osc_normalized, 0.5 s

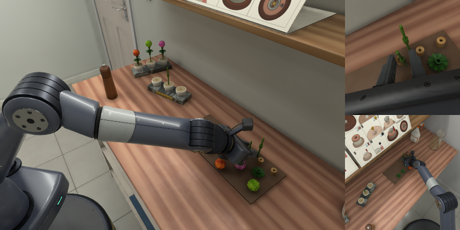R 774 265 46, 64 45 -62, 57 -82 0, 27. Base. Camera 653 -194 568, -17 73 -66, 98 19 -4

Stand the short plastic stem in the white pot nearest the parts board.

[0.000, 0.000, -0.003, -0.003, -0.005, 0.000, 0.84, 0.000, 0.000, 0.000]
